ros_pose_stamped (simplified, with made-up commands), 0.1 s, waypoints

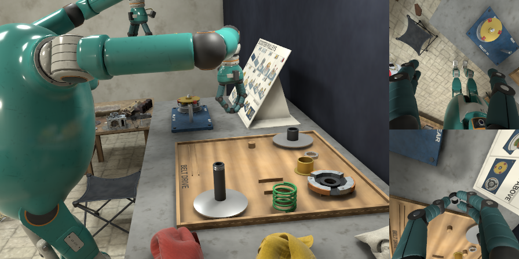R 530 -294 91, 1 0 -100, 95 -30 1, 11, tips 0 -15 145, 12 13 147, -12 13 147. L 488 148 284, 0 0 -100, 0 -100 0, 126, tips 0 75 145, 12 -74 147, -12 -74 147. Base. Camera -317 -1100 441, 60 72 -34, 75 -66 -7
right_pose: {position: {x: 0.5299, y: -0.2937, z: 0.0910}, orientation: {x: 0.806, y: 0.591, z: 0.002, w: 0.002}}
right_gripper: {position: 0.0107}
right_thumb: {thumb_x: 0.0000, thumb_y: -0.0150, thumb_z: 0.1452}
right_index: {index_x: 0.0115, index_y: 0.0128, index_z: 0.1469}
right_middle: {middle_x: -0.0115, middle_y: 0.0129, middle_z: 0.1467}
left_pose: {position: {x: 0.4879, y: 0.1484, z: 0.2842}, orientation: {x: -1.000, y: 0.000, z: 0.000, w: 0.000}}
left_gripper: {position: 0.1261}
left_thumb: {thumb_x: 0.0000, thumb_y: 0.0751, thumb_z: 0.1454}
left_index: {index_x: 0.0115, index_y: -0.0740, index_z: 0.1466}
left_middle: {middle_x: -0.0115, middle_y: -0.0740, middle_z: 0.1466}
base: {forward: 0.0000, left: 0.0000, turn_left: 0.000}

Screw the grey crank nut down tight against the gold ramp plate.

right_pose: {position: {x: 0.5346, y: -0.2652, z: 0.0935}, orientation: {x: 0.793, y: 0.610, z: 0.002, w: 0.002}}
right_gripper: {position: 0.0000}
right_thumb: {thumb_x: 0.0000, thumb_y: -0.0088, thumb_z: 0.1428}
right_index: {index_x: 0.0115, index_y: 0.0078, index_z: 0.1451}
right_middle: {middle_x: -0.0115, middle_y: 0.0079, middle_z: 0.1450}
left_pose: {position: {x: 0.4881, y: 0.1488, z: 0.2840}, orientation: {x: -1.000, y: 0.000, z: 0.000, w: 0.000}}
base: {forward: -0.0003, left: -0.0004, turn_left: 0.000}
